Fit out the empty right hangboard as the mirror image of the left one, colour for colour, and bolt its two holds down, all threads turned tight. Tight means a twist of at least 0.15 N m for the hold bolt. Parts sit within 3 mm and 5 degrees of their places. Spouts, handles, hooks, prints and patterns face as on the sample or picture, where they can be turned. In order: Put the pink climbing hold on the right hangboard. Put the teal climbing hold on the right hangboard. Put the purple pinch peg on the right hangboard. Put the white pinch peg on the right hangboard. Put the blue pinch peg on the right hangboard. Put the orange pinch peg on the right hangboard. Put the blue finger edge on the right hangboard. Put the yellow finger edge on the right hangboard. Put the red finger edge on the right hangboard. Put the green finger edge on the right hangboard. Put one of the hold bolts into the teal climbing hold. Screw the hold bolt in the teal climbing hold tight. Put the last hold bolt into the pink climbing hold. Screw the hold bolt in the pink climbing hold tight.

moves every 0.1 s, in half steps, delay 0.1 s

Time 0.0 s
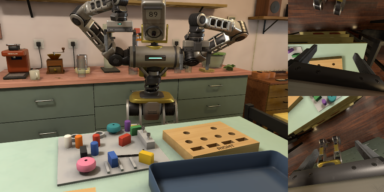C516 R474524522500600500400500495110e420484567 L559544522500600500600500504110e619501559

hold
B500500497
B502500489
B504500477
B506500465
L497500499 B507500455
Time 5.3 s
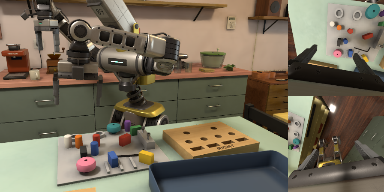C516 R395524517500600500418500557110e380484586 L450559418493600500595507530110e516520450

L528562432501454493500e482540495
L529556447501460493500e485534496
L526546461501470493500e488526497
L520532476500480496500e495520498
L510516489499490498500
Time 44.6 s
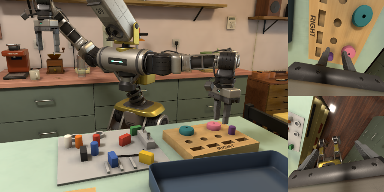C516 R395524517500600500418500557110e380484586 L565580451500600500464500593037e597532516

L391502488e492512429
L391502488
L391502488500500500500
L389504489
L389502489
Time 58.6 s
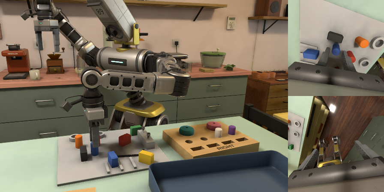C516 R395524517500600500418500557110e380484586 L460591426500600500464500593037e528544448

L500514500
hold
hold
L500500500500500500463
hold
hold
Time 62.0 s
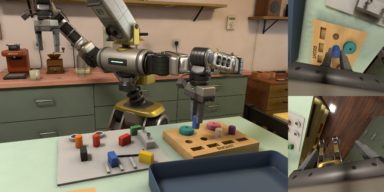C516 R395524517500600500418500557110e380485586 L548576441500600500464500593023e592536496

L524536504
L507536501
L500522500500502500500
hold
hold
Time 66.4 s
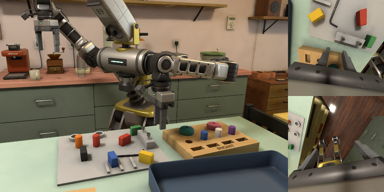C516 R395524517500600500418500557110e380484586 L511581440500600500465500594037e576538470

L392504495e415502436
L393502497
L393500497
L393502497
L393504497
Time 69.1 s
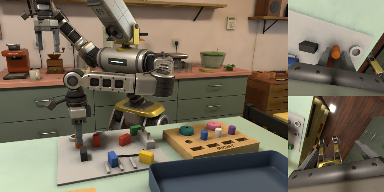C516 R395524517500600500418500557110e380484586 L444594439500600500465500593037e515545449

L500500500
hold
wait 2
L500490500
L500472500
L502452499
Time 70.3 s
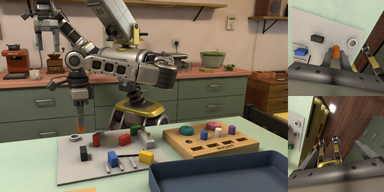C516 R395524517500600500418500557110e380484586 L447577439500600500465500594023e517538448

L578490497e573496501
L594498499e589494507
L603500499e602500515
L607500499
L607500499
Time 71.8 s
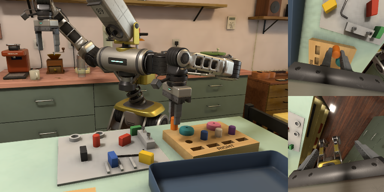C516 R395524517500600500418500557110e380484586 L529576436500600500465500594023e583536479

L556524498
L532532498
L513538500
L503530501
L500514500
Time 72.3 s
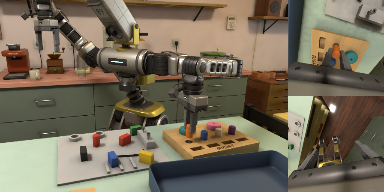C516 R395524517500600500418500557110e380484586 L539584436500600500465500594023e589537488

hold
hold
L499506498
L499512498
L497514499
L498514501
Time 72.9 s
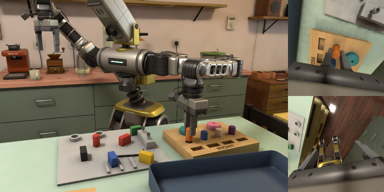C516 R395524517500600500418500557110e380484586 L539585436500600500465500593023e589536488

L500514500
L502516499
L500524500
L500530500
L500528500
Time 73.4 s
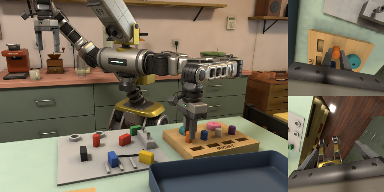C516 R395524518500600500418500557110e380484586 L539590436500600500464500593023e589536489

L500524500
L500524500
hold
L500518500
L500512500
L500506500
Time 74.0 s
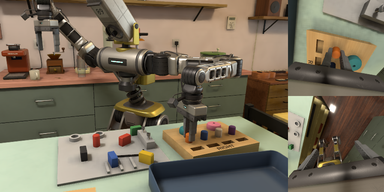C516 R395524518500600500418500557110e380485586 L539590436500600500464500593023e589536489

L500502500
L500500500
hold
hold
L500500500500500500514
hold
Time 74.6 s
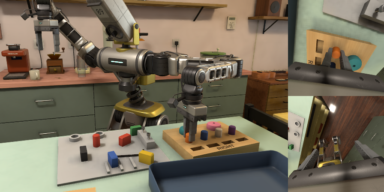C516 R395524517500600500418500557110e380484586 L539590436500600500465500593023e589536489

hold
hold
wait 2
L500490500
L500472500
L492462497
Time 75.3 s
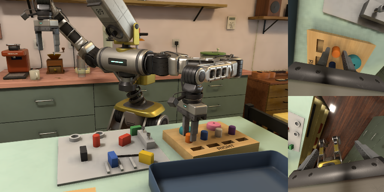C516 R395524517500600500418500557110e380484586 L539589436500600500465500593037e589536489

L481462493
L467470486502506499500
L451480479502518499500
L445492477500528500500
L449498480500532500500
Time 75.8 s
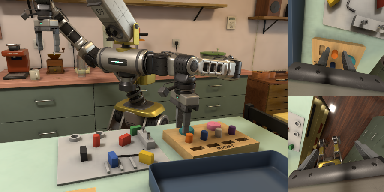C516 R395524517500600500418500557110e380484586 L529580432500600500476500597037e583537479

L455502483500536500500
L457502483500538500500
L457502483498536501500
L457502483498536501500
L457502483500536500500
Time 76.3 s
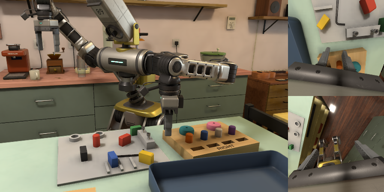C516 R395524517500600500418500557110e380484586 L517581427500600500510500600037e575539469

L457502483500536500500e468498469
L457502483500536500500e470498472
L457502483500536500500e467498471
L457502483500536500500
L457502483500536500500
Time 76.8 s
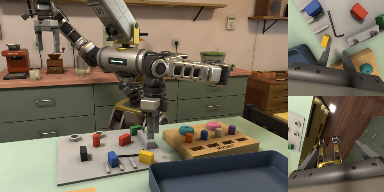C516 R395524517500600500418500557110e380484586 L506581423500600500540499592037e567539463

L457502483498538501500
L457502483498538501500
L457502483500536500500
L457502483500536500500
L457502483500536500500
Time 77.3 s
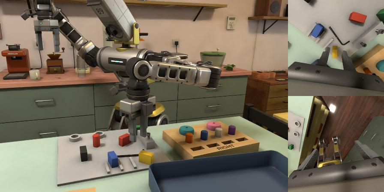C516 R395524517500600500418500557110e380484586 L493582418500600500572500570037e554539455

L457502483501536502500
L454502482501536502500
L451502479498536501500
L451502481498528501500
L457502483500518500500
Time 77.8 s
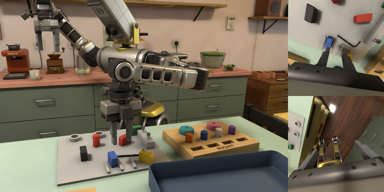C516 R395524517500600500418500557110e380484586 L482582413500600500589500545037e544540451

L468502488
hold
L497500499
hold
hold
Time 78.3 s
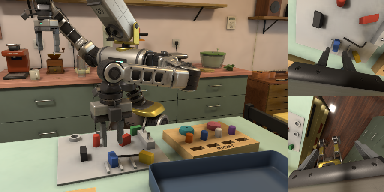C516 R395524517500600500418500557110e380484586 L476583411500600501591500541037e537539449

L502516499
L503532501
L503544501500502500500
L500546500
L500540500
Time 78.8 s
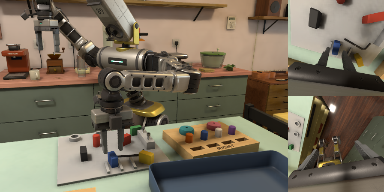C516 R395524517500600500418500557110e380484586 L477590411500600500592500540037e537542450

L500528500
L500516500
hold
L500500500
hold
L500500500500500500463
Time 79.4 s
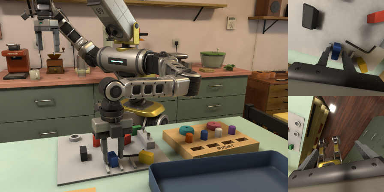C516 R395524517500600500418500557110e380484586 L477595411500600500592500540037e538544450

hold
hold
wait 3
L500496500
L500480500
L500460500
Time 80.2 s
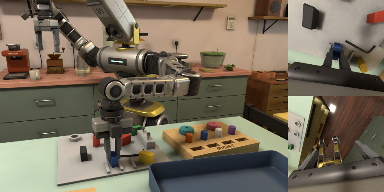C516 R395524517500600500418500557110e380484586 L477595411500600500592500540018e538544450

L503440501
L505432502
L518440505500498500500
L535456508499494498500
L555474514500486500500
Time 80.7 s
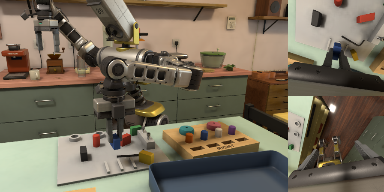C516 R395524517500600500418500557110e380484586 L481578412500600500591500542018e541538450

L571486520500480500500
L581496522502472499500
L583498523502466499500
L586500524500462500500
L586500524500462500500
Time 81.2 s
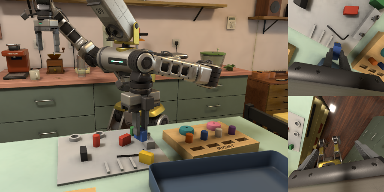C516 R395524517500600500418500557110e380484586 L502577418500600500576500565018e560538458

L585500522500462500500
L583500523502462499500
L583500523502462499500
L585500522500464500500
L585500522500464500500
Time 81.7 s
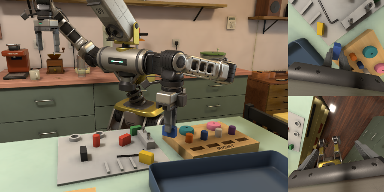C516 R395524517500600500418500557110e380484586 L523577424500600500551500586018e574538469

L585500522500462500500
L583500523500462500500e544500557
L583500523502462499500e538502558
L585498522502464499500e533504557
L585498522500464500500
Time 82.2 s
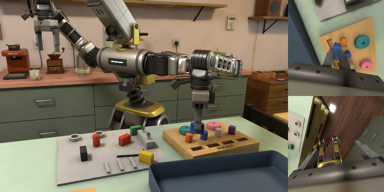C516 R395524517500600500418500557110e380485586 L546577430500600500518500598018e587537485

L586500524500462500500
L585500522500462500500
L583500523500462500500
L583500523499464498500e515504548
L585502522501466497500
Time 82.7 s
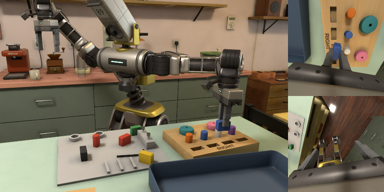C516 R395524517500600500418500557110e380485586 L569577436499600500483500598018e594536501

L583508521502472499500
L568518519500482500500e506484537
L548528513500490500500e504480527
L525534506e501490513
L507536501e502504508
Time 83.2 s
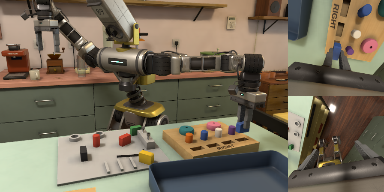C516 R395524518500600500418500557110e380484586 L587581440500600501464499593018e596534511

L500524500
hold
hold
hold
L498506501
L498512501499498498500
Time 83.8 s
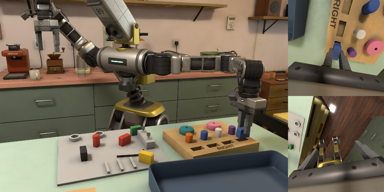C516 R395524517500600500418500557110e380484586 L588585440500600500464499593018e596535512

L499514503
L500512500
L500514500
L500518500
L500522500
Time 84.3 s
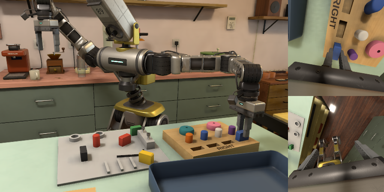C516 R395524517500600500418500557110e380484586 L587589441501600500464500593018e596535512

L500526500
L500522500
L500522500
hold
hold
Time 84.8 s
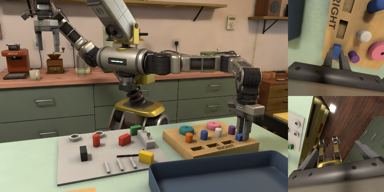C516 R394524518500600500418500557110e380484586 L587592441500600499464501593018e596535513

L500516500
L500510500
L500504500
L500500500
L500498500500500500500
hold
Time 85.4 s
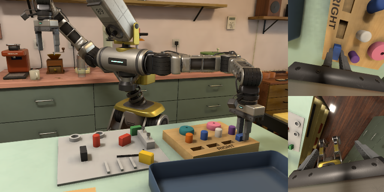C516 R395524517500600500418500557110e380484586 L587592441500600500464500593018e596535512

hold
L500498500500500500514
hold
hold
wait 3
L500490500
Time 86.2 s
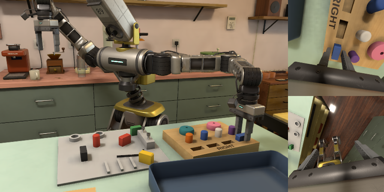C516 R395524517500600500418500557110e380484586 L587591441500600500464500593032e596535513

L500470500
L492458497e499504494
L481456493
L464466488500504500500
L441478483500510500500
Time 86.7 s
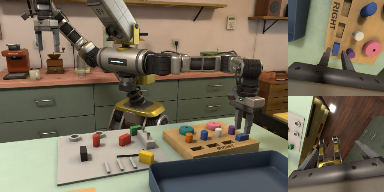C516 R395524518500600500418500557110e380484586 L586584440500600500464500593032e596535511

L422490474500518500500
L406498468500528500500
L396502466500534500500
L392504466500538500500
L391504464500538500500
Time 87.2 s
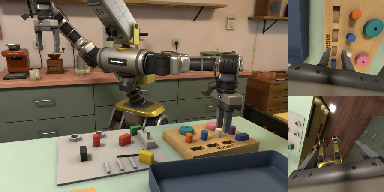C516 R395524517500600500418500557110e380484586 L561581432500600500486500599032e592535495

L393504463501538502500
L394504465501538502500
L394504465500538500500
L394502465498536501500
L394502465498536501500
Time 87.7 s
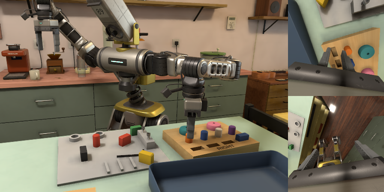C516 R395524517500600500418500557110e380484586 L534582424500600500519500598032e582537477

L396504466500536500500
L398504465500532500500e426504435
L414502471498522501500
L438500480498510501500
L464502488
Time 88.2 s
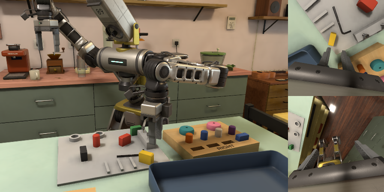C516 R395524517500600500418500557110e380484586 L507582415500600500547500588032e563540460

L484502494
L497500499500500500500
hold
hold
hold
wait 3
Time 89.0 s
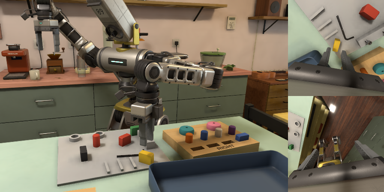C516 R395524517500600500418500557110e380484586 L502583414500600500548500588032e559540457

L501518502
L501534502500502500500
L501544502
L500546500500502500500
L500540500
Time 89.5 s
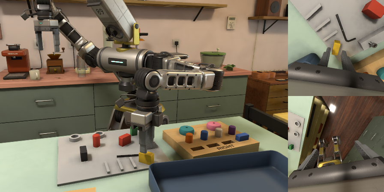C516 R395524517500600500418500557110e380484586 L502590414500600500549500587032e559542458

L500530500
L500516500
hold
hold
hold
L500498500500500500468
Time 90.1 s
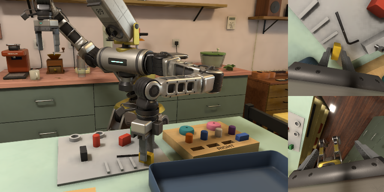C516 R395524517500600500418500557110e380484586 L502595414500600500549500587032e560543458

hold
hold
hold
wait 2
L500490500
L500470500
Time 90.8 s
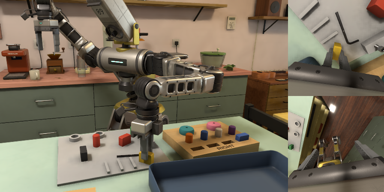C516 R395524517500600500418500557110e380484586 L502594414500600500549500587018e560543458

L501450502
L501434502
L511434504500498500500
L526446508500496500500
L546464514500488500500
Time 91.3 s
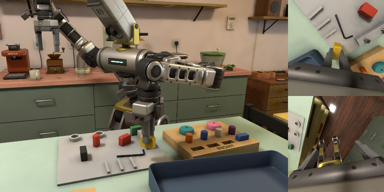C516 R395524517500600500418500557110e380484586 L505579415500600500548500588018e561539459

L566482520500478500500
L582492524500472500500
L592498528500466500500
L596500531500462500500
L597500530502462499500
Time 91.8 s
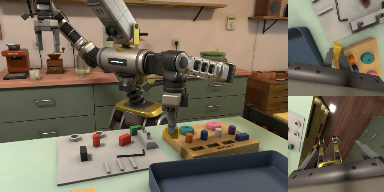C516 R395524517500600500418500557110e380484586 L527577422500600499522501597018e577538472

L597500530502462499500
L597500530500462500500
L597500530500462500500e545498569
L597500530500462500500
L595500529500462500500
